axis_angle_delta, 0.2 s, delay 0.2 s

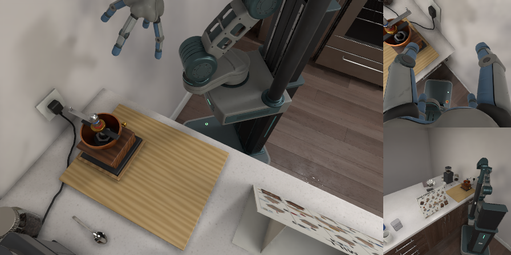R 416 10 1191, 46 -5 -88, -53 -81 -24, 160, tips 0 -93 158, 94 0 158, 0 93 158, -94 0 158. Base. Camera 391 649 1699, -12 -49 -87, -97 24 1

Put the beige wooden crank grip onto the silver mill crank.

position: -0.1 0.0 0.1; rotation: -0.03 -0.97 0.24 0.1; index: 0.0 0.0 0.0; middle: 0.0 0.0 0.0; ring: 0.0 0.0 0.0
base: -7.7 0.0 0.2
